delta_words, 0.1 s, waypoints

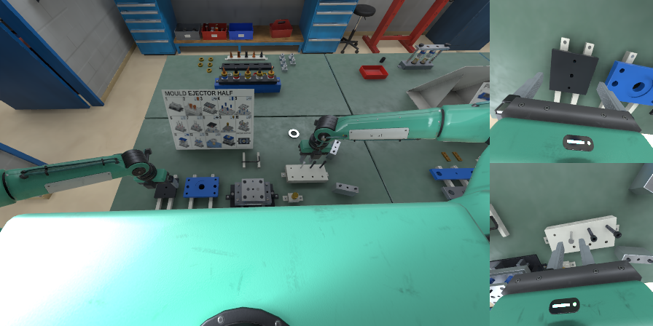R 278 639 370, -1 100 0, 100 1 2, 30. L -367 690 265, 1 100 0, 100 -1 3, 110. Base. Head -2 61. Camera 751, 0 88 48, 100 0 0

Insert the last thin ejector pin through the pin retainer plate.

R down 8 tipaway 0 L left 1 tipaway 0
